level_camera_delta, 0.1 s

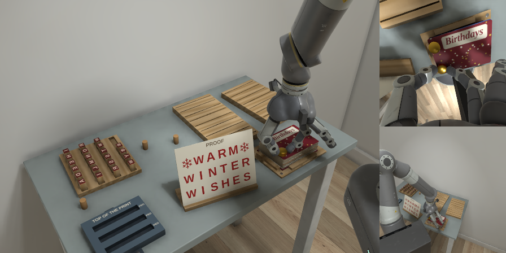R 235 626 737, 0 100 0, 97 0 25, 20, tips 0 -24 175, 30 120 161, 0 19 177, -30 120 161. Base. Camera 692, -1 60 80, 100 2 0

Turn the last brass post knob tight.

R500500500500501500484t500514495i500492506m500480491r500492506 B500500500
